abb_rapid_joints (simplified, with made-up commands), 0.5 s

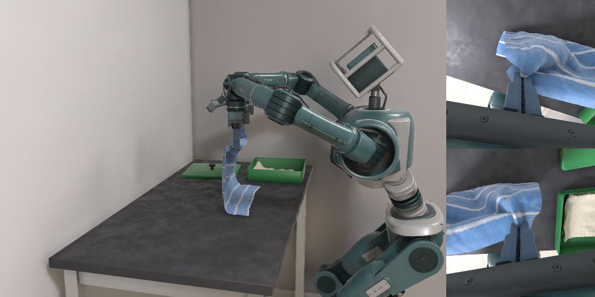R joints 125 16 -111 72 -55 92 40, 507 -76 1003, 0 0 -100, 17 -98 0, 2. L joints 123 34 -102 88 117 -98 -116, 468 156 1004, -1 0 -100, 18 -98 0, 2. Torso joints 247. Base. Camera 95 1590 1300, 28 -94 -20, -96 -28 -1
T_ROB_R: MoveAbsJ [124.8,15.8,-110.6,71.8,-55.5,92.1,40.3], v10, fine, tool0;
T_ROB_R: g_MoveTo 2.3;
T_ROB_L: MoveAbsJ [122.6,33.6,-101.9,88.2,117.0,-97.8,-116.2], v10, fine, tool0;
T_ROB_L: g_MoveTo 2.0;
Set_torso [246.8];
Set_base [0.0,0.0,0.0];

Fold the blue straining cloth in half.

T_ROB_R: MoveAbsJ [111.0,6.0,-113.4,51.1,-60.9,87.4,30.2], v300, fine, tool0;
T_ROB_R: g_MoveTo 4.6;
T_ROB_L: MoveAbsJ [110.2,29.2,-104.3,75.0,108.0,-90.7,-126.2], v300, fine, tool0;
T_ROB_L: g_MoveTo 0.0;
Set_base [0.1,0.0,0.0];
